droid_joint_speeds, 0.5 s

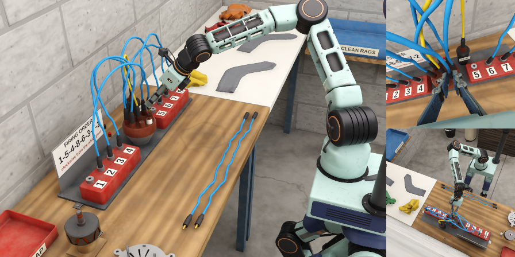R joints -123 -50 -101 102 -82 45 52, 679 -35 168, 63 1 -78, 0 -100 -1, 14. Torso joints 312. Base. Camera 52 1094 924, 32 -76 -56, -93 -38 -2

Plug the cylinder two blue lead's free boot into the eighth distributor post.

[-0.04, -0.01, -0.07, 0.03, -0.08, -0.02, 0.06, 1.00, 0.000, 0.000, 0.000, 0.000]
